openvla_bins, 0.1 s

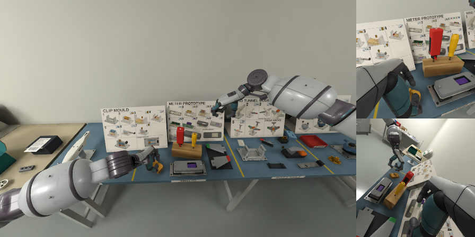R 254 -10 695, -6 77 63, -99 -10 3, 29, tips 24 22 137, 25 89 136, 8 55 93. L -112 252 660, 43 71 56, 4 61 -79, 12, tips 24 -35 133, 26 -81 136, 9 -54 93. Base. Camera 688, 0 -79 -61

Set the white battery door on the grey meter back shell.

145 129 133 127 129 130 37 128 131 128 128 126 128 128 128 128 128 128 128 128 128 128 26 128 128 128 128 128 128 128 128 128 128 128 128
